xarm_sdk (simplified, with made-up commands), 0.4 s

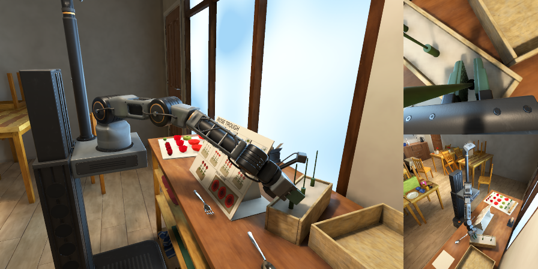R 543 -581 118, 72 -27 -64, -36 -93 -1, 13. Base. Camera 33 -1050 500, 37 88 -28, 92 -39 0
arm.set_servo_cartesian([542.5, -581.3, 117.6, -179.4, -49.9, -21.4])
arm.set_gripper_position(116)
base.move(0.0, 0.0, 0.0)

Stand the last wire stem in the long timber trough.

arm.set_servo_cartesian([543.6, -581.4, 107.3, -179.3, -49.9, -21.3])
arm.set_gripper_position(324)
